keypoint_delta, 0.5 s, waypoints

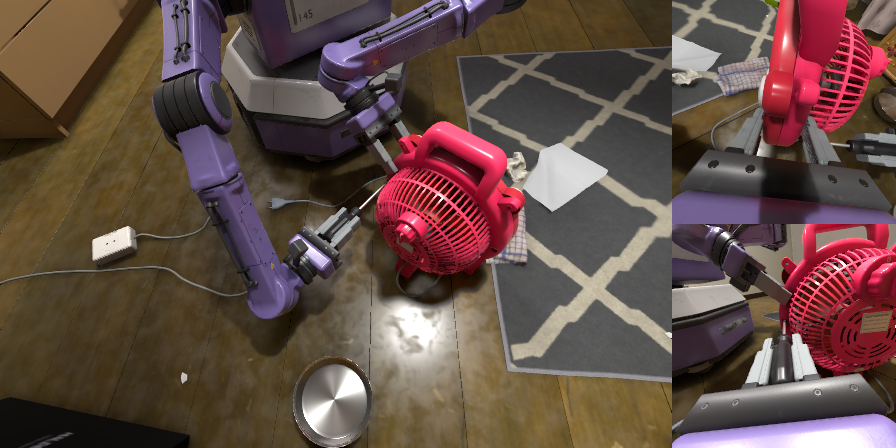R -32 567 340, 68 0 73, 73 -6 -68, 25. L 80 518 450, 53 67 -53, -70 -1 -71, 54. Camera 720, -9 86 50, 99 10 0

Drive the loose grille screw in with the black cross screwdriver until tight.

R507505502528477474474520524 L498500497528501530471500473
